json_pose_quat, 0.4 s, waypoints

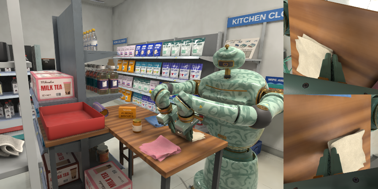R 592 -29 24, -44 6 -90, -90 -1 44, 4. L 594 73 25, -42 -14 -90, 91 0 -42, 3. Base. Camera 1204 544 374, -57 -80 -20, -82 58 2
{"right": {"position": [0.592, -0.029, 0.024], "rotation": [0.137, 0.687, -0.691, -0.179], "gripper": 0.004}, "left": {"position": [0.594, 0.073, 0.025], "rotation": [0.106, -0.680, -0.697, 0.201], "gripper": 0.003}, "base": [0.000, 0.000, 0.000]}

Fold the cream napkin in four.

{"right": {"position": [0.597, -0.029, 0.023], "rotation": [0.149, 0.684, -0.688, -0.190], "gripper": 0.001}, "left": {"position": [0.599, 0.075, 0.023], "rotation": [0.121, -0.674, -0.698, 0.212], "gripper": 0.000}}
